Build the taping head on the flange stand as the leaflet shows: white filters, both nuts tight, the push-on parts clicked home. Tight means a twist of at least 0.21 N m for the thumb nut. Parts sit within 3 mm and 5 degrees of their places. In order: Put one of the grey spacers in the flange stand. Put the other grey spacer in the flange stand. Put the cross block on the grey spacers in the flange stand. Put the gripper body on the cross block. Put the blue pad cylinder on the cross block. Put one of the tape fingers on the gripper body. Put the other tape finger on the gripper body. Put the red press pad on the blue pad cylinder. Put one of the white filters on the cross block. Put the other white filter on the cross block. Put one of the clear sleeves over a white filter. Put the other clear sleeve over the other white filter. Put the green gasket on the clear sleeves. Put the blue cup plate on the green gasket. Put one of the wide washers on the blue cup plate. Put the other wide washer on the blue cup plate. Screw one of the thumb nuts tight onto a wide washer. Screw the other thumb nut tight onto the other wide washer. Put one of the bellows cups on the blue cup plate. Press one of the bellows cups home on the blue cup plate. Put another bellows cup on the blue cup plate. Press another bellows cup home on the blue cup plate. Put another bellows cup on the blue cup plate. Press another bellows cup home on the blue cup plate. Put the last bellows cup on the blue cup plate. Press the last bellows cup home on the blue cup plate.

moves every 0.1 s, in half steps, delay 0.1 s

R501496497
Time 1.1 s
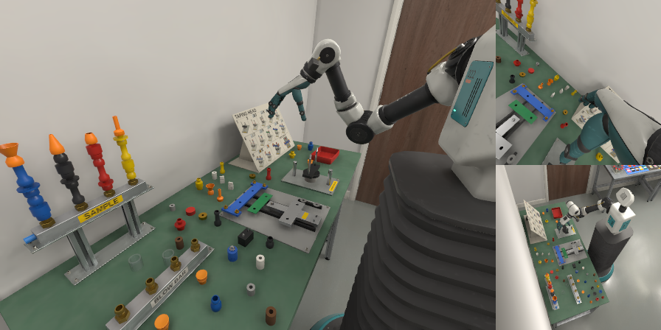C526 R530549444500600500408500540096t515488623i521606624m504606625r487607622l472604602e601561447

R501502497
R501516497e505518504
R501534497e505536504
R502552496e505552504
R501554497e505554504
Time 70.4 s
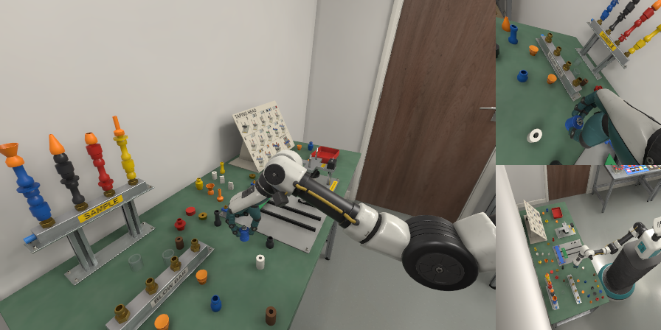C526 R497608371500600501400500505019t515528624i524562625m506564626r490540559l479540554e580580323

R584468563501504498500t503536485m500481491l500501498
R582468562l500501498
R582466562498504499500t503533487i497485495m499482492r499501499
R584466563498504499500t502526491i498489496m498485494r499501499l500501499
R584466563
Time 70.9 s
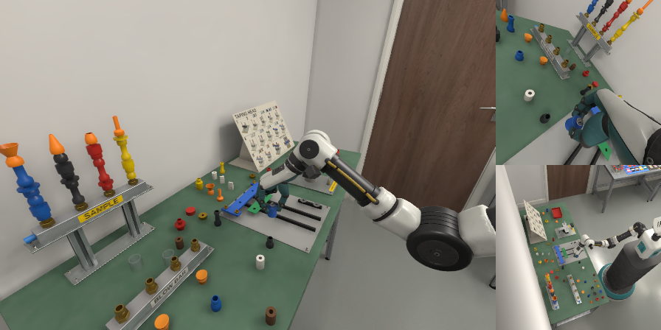C526 R518601387500600501400500508020t515528625i523562625m506564626r490542557l478542551e594583337

R582468562500504500500r500501499
R577468559
R567470551
R559474541501502498500
R543480530
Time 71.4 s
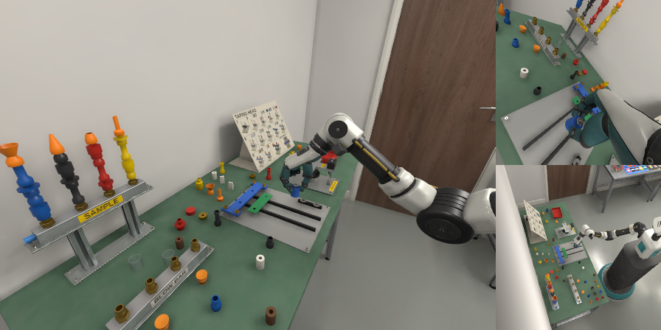C526 R536594402501600501401501511020t515528625i524562625m505564626r490543556l478542551e610581351

R522488513500502500500
hold
R499496497
hold
hold
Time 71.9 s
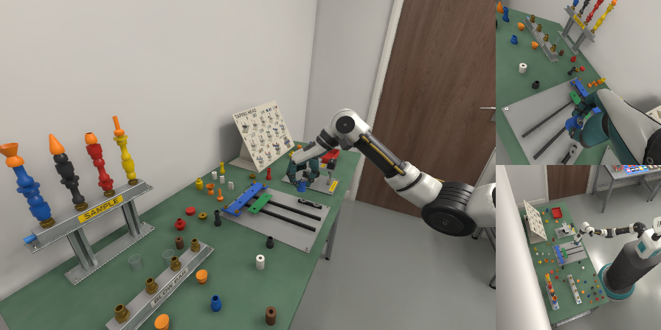C526 R538593404501600501401501511020t515528625i524562625m505564626r490543556l478542551e612580353

B503500498
B509499495
B517497491
B524496487
B530495484
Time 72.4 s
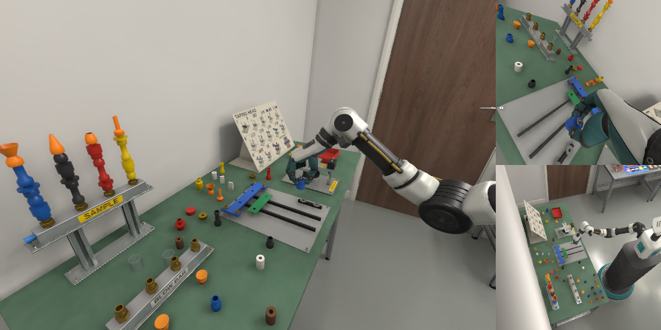C526 R538593409500600501401500514020t515528625i524562625m505564626r490543556l478542551e610580357

B535494481
B539493478
B543493476
Rt501526491i498488496 B546493474
B548492473
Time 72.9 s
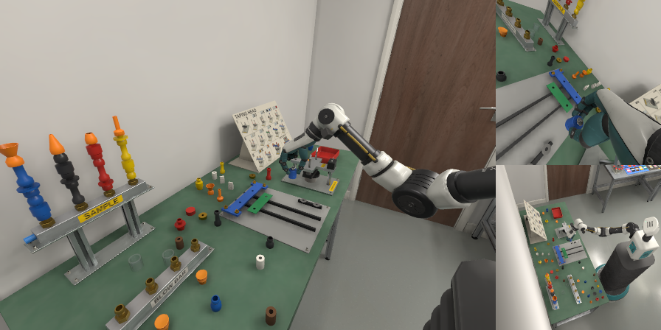C526 R535593430501600501402501522020t515528625i524562625m505564626r490543556l478542551e602580371

B549491473
B548491473
B547492474
B545493475
B541493477
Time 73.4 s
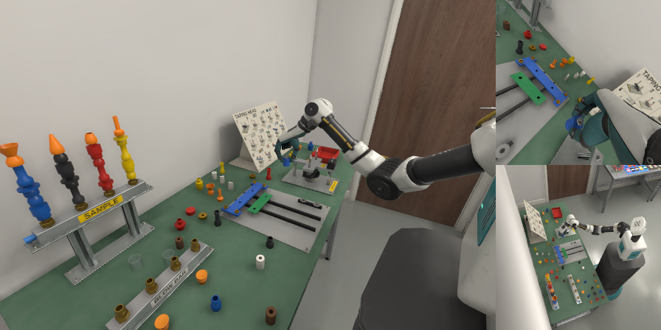C526 R533593454501600500405501531020t515528625i524562625m505564626r490543556l478542551e595580389

B537493479
B531495483
B526496486
B520497489
B514498492
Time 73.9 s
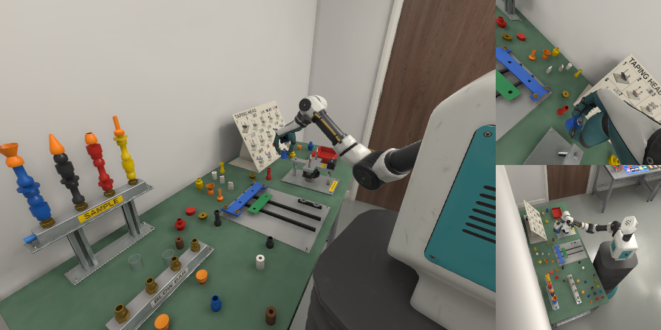C526 R533593470501600500407501537020t515528625i524562625m505564626r490543556l478542551e592580401

hold
hold
hold
hold
hold
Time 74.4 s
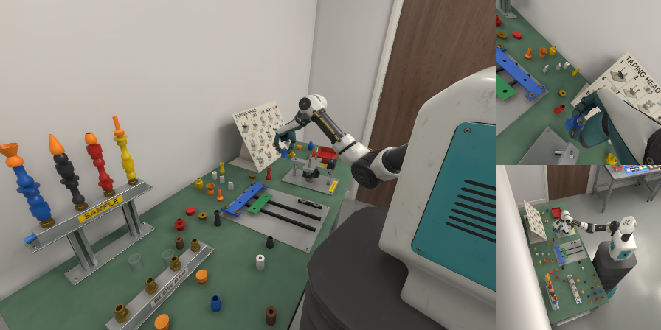C526 R534593470501600501407501538020t515528625i524562625m505564626r490543556l478542551e591580402

hold
hold
hold
hold
hold
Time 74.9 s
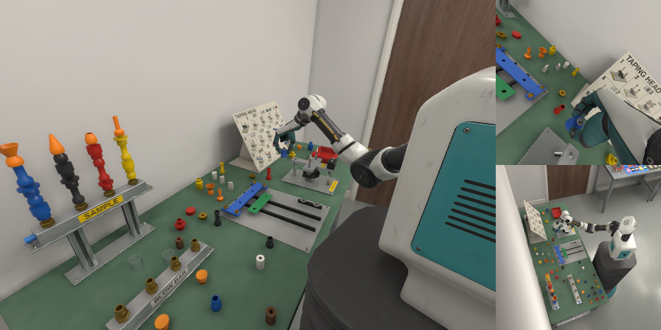C526 R534593471501600500407501538020t515528625i524562625m505564626r490543556l478542551e591580402

hold
R527496507500504500500
R555496519500510500500
R571496523500512500500t501527490i498487495m500484493
R563496519500512500500
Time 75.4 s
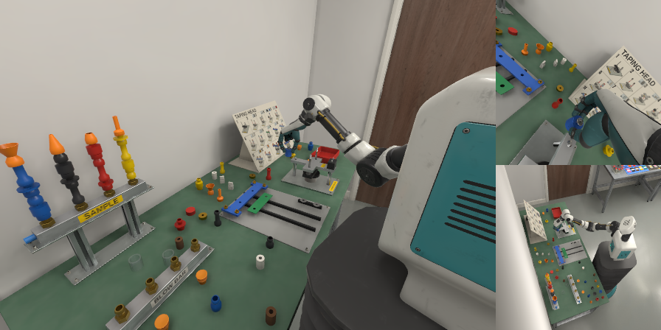C526 R542593474501600500409501542020t514528625i524562625m505564626r490543556l478542551e600579403

R539494510
hold
R499496498
hold
Rt503528490
